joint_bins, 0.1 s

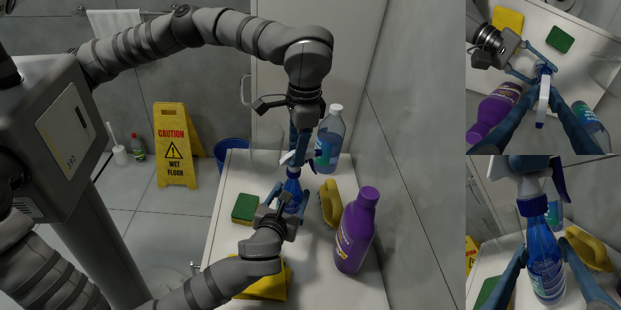R joints 27 19 -20 94 -119 67 -67, 627 -24 114, 41 88 -25, 91 -42 1, 57. L joints 110 -1 -107 51 -98 109 -162, 624 -31 246, -1 0 -100, -7 100 0, 14. Camera 498 -550 711, -3 76 -65, 100 0 -5

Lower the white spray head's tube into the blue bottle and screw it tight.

128 128 128 128 128 128 128 174 128 128 128 128 128 128 128 0
